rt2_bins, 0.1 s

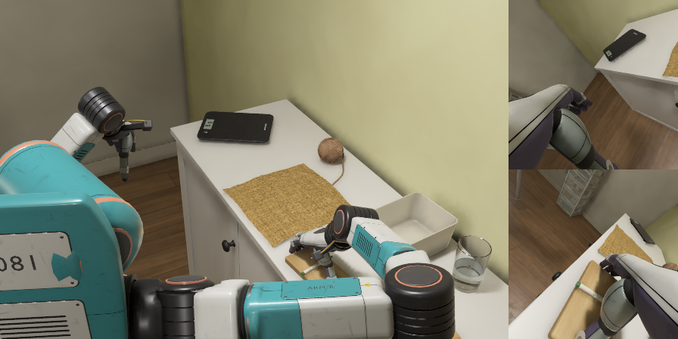R 403 -447 9, -2 -1 -100, 87 50 -2, 93, tips 14 -30 110, 21 121 107, 4 122 112, -12 123 108, -29 112 91. L 618 -34 182, 0 0 -100, -100 0 0, 93, tips 15 10 122, 21 -103 119, 4 -105 123, -13 -106 119, -28 -102 98. Camera -577 -269 953, 83 -4 -56, -6 -100 -1

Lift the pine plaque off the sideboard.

0 128 133 128 129 128 136 0 129 128 128 128 128 128 128 128 128 128 127 129 128 128 128 128 128 128 128 128 128 0 128 128 128 128 128 128 128 128 128 128 128 128 128 128 128
